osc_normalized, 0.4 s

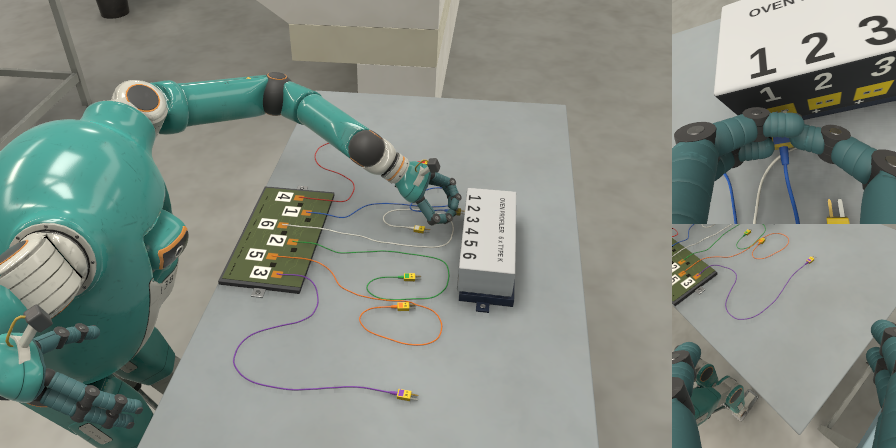R 186 -404 268, 63 43 -64, 54 -84 -3, 126, tips 0 -75 146, 12 74 147, -12 74 147. L 705 177 46, 78 -11 -61, -34 -90 -27, 0, tips 0 12 131, 12 4 126, -12 -14 132. Base. Camera 508 -937 923, -4 78 -63, 100 1 -5

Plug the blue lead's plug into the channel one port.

[0.000, 0.000, 0.000, 0.000, 0.000, 0.000, -1.00, 0.000, 0.000, 0.000, 0.000, 0.000, 0.000, 0.000, 0.000, 0.000, 0.009, -0.003, -0.001, 0.004, -0.009, -0.012, 0.99, 0.000, 0.000, 0.000, 0.000, 0.000, 0.000, 0.000, 0.000, 0.000, 0.000, 0.000, 0.000]
